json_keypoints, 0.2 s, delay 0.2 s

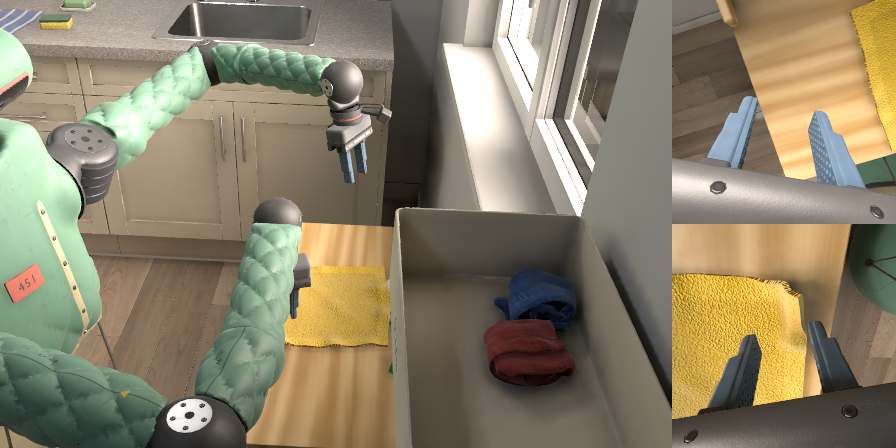R 523 177 48, 0 -1 -100, -87 -50 0, 40. L 564 542 167, 20 -5 -98, -27 -96 0, 43. Camera 897 -751 933, -23 79 -56, 96 29 3
{"right": {"points": [522.6, 178.1, 168.0, 548.7, 192.5, 47.9, 496.6, 162.3, 48.0]}, "left": {"points": [540.6, 548.0, 284.3, 555.8, 511.3, 166.7, 572.9, 572.4, 167.0]}}

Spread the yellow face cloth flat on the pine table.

{"right": {"points": [527.7, 185.4, 202.6, 553.7, 199.9, 82.5, 501.7, 169.7, 82.7]}, "left": {"points": [540.5, 547.8, 284.4, 555.8, 511.1, 166.8, 572.9, 572.3, 167.1]}}
